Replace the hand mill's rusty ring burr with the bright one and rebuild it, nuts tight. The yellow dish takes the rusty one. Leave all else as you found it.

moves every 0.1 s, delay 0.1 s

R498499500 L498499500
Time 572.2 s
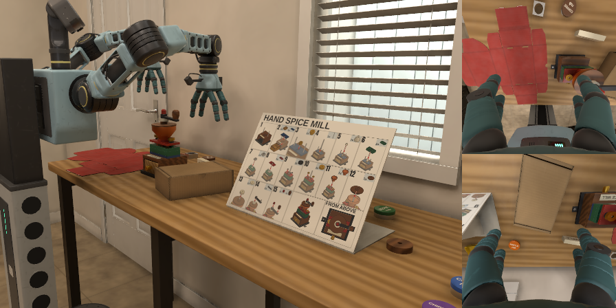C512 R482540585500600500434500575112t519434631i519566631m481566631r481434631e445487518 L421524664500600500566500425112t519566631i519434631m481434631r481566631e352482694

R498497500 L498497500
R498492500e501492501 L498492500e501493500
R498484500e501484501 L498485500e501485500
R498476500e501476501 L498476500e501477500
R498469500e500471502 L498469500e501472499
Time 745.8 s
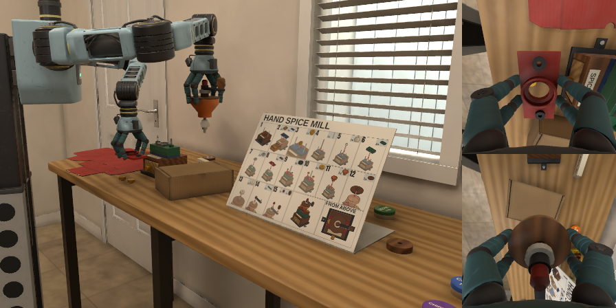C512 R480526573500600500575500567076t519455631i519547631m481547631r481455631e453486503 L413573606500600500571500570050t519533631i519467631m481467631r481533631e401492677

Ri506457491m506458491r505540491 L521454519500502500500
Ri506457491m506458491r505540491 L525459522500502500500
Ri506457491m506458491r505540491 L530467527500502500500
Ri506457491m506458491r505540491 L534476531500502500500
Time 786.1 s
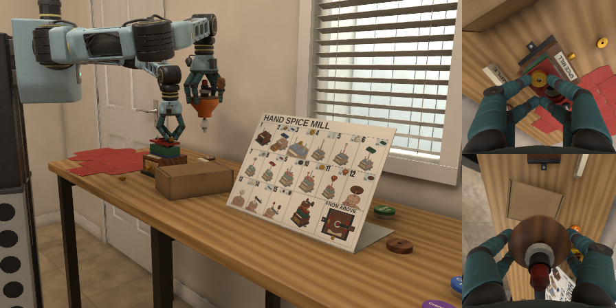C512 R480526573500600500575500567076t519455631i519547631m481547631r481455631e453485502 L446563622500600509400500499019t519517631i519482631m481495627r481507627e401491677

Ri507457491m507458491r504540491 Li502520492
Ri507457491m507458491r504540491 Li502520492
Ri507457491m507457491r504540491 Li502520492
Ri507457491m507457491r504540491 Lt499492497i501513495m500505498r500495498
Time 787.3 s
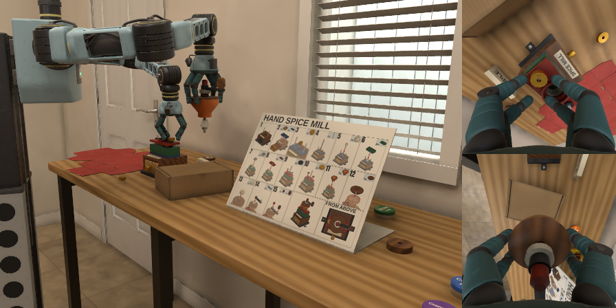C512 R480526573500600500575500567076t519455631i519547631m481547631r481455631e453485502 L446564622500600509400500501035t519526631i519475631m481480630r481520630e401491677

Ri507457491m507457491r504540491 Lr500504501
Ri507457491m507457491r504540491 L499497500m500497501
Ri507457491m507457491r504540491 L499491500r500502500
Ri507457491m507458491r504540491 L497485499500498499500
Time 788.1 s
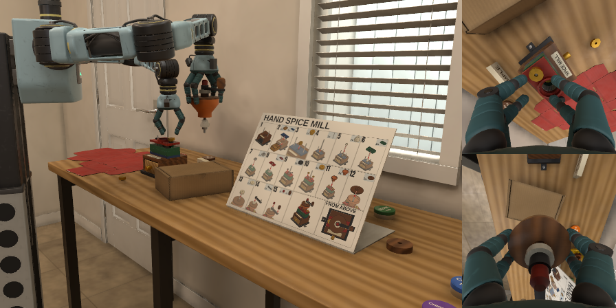C512 R480526573500600500575500567076t519455631i519547631m481547631r481455631e453485502 L443557621500600507401501486035t518526631i519475631m481475631r481525631e399489679

Ri507457491m507458491r504540491 L455500480497444498500e494502507
Ri507457491m507458491r504540491 L454507479497440498500e495505505
Ri507457491m507457491r504540491 L455515479497438499500
Ri507457491m507457491r504540491 L458521481497437500500
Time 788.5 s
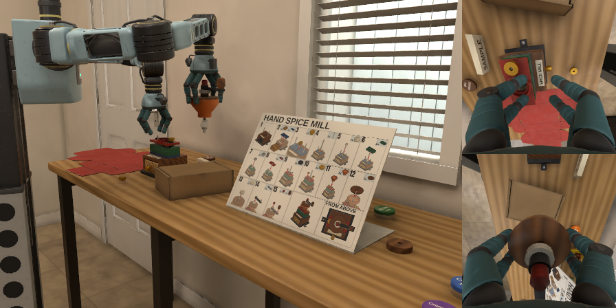C512 R480526573500600500575500567076t519455631i519547631m481547631r481455631e453486503 L429558614500600504428502431035t518526631i519475631m481475631r481525631e397490680

Ri507457491m507457491r504540491 L460529482497437501500
Ri507458491m507458491r504540491 L462534483497437501500
Ri507458491m507457491r504540491 L463538483497437501500
Ri507457491m507457491r504540491 L464539484498437502500
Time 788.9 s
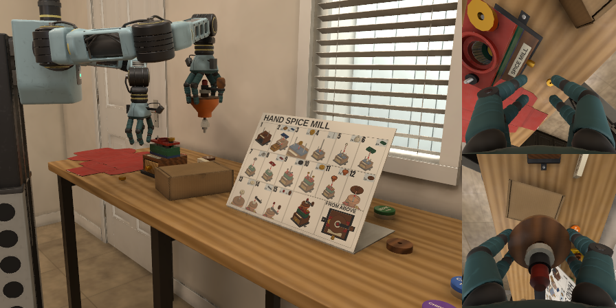C512 R480526573500600500575500567076t519455631i519547631m481547631r481455631e453486503 L417568609497600500489500401035t518526631i519475631m481475631r481525631e397498681

Ri507457491m507457491r504540491 L465539484498437502500
Ri507458491m507457491r504540491 L466539485498439503500
Ri507458491m507458491r504540491 L468536485498442503500
Ri507458491m507457491r504540491 L471532487499449503500
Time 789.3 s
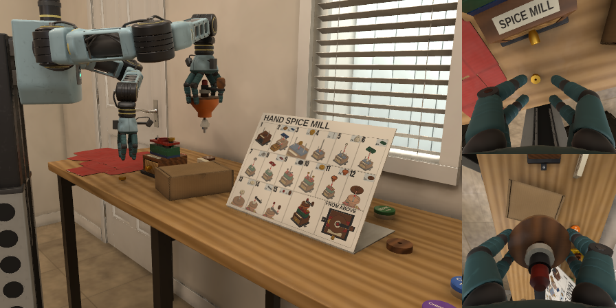C512 R480526573500600500575500567076t519455631i519547631m481547631r481455631e453486503 L406581604496600496553498415035t518526631i519475631m481475631r481525631e394510680

Ri507458491m507457491r504540491 L478524490499461503500
Ri507458491m507457491r504540491 L484516493499474502500e494514498
Ri507458491m507457491r503540491 L491509497500485501500e497506499
Ri507458491m507457491r503540491
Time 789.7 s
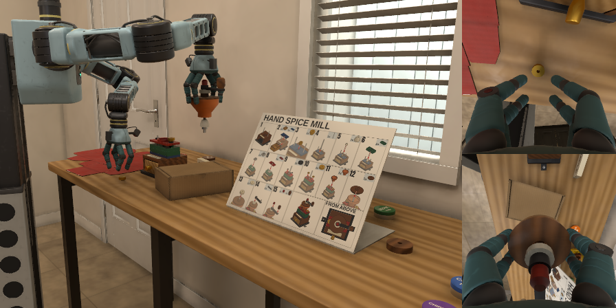C512 R480526573500600500575500567076t519455631i519547631m481547631r481455631e453486503 L401587601495600493580500439035t518526631i519475631m481475631r481525631e391516679

Ri507458491m507457491r503540491 L498501500
Ri507458491m507457491r503540491 L499500500500500500500
Ri507458491m507457491r503540491
Ri507458491m507457491r503540491
Ri507458491m507457491r503540491
Ri507458491m507457491r503540491 L499502500
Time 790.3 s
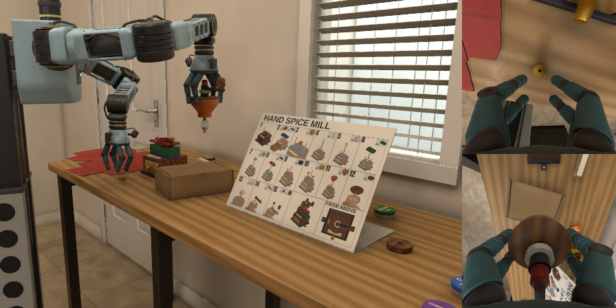C512 R480526573500600500575500567076t519455631i519547631m481547631r481455631e453486503 L400588601495600493581500441035t518526631i519475631m481475631r481525631e391516678

Ri507458491m507457491r503540491 L499507500
Ri507458491m507457491r503540491 L499514499
Ri507458491m507457491r503540491 L499520499
Ri507458491m507457491r503540491 L499521499
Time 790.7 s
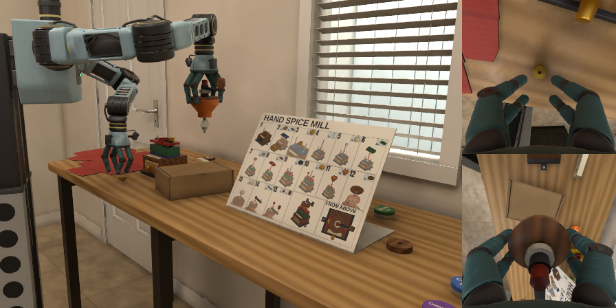C512 R480526573500600500575500567076t519455631i519547631m481547631r481455631e453486503 L401591601495600493581500441035t518526631i519475631m481475631r481525631e391518678

Ri507458491m507457491r503540491 L499519500
Ri507458491m507457491r503540491 L499513500
Ri507458491m507457491r503540491
Ri507458491m507457491r503540491
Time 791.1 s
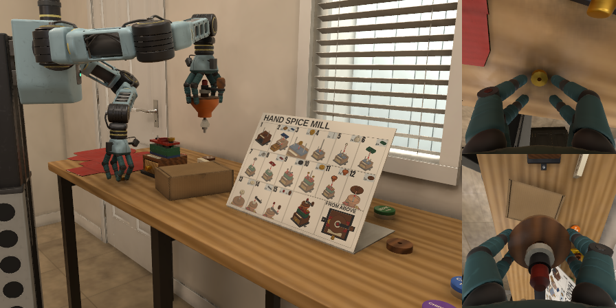C512 R480526573500600500575500567076t519455631i519547631m481547631r481455631e453486503 L401596601495600493581500441035t518526631i519475631m481475631r481525631e390520677

Ri507458491m507457491r503540491
Ri507458491m507457491r503540491
Ri507458491m507457491r503540491
Ri507458491m507457491r503540491 Lt500492500i500505500m500506500r500495500
Ri507458491m507457491r503540491 Lt500490500
Ri507458491m507457491r503540491 Lt500496500i500505500
